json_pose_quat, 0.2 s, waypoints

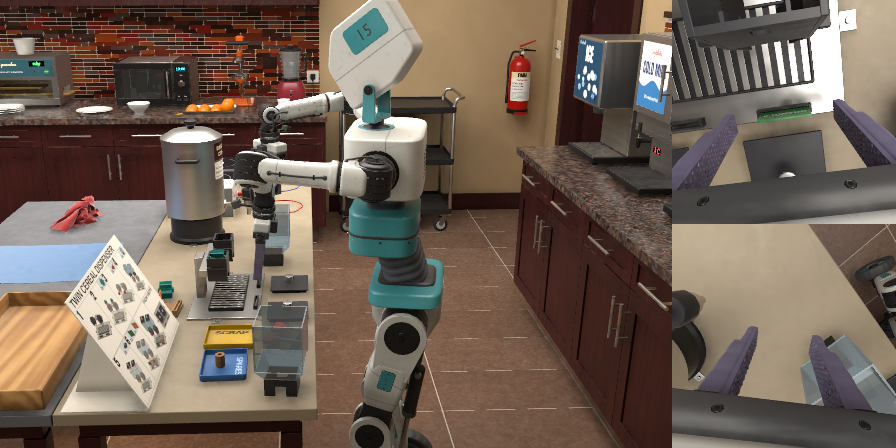R 470 -373 1008, 0 0 -100, -79 61 0, 62. L 426 -20 860, 11 2 -99, 20 -98 1, 114. Base. Camera -143 2013 1713, 15 -93 -32, -99 -16 0
{"right": {"position": [0.470, -0.373, 1.008], "rotation": [0.000, 0.442, -0.897, -0.001], "gripper": 0.062}, "left": {"position": [0.426, -0.020, 0.860], "rotation": [0.002, -0.993, -0.099, -0.058], "gripper": 0.114}, "base": [0.000, 0.000, 0.000]}

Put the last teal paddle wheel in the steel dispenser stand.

{"right": {"position": [0.470, -0.433, 1.009], "rotation": [-0.001, 0.446, -0.895, -0.001]}, "left": {"position": [0.426, -0.020, 0.907], "rotation": [0.002, -0.993, -0.100, -0.057], "gripper": 0.128}}
